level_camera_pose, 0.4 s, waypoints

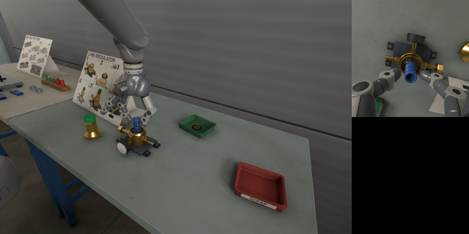R -129 325 558, 0 100 0, -92 0 39, 38, tips 0 -32 176, 30 125 157, 0 30 178, -30 125 157. Base. Camera 441, 3 49 87, 100 -5 0
R468581389500600500408500539038t500500500i500500500m500500500r500500500 B500500500

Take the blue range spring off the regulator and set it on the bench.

R468581389500600500409500541027t500506500i500500501m500494500r500499500
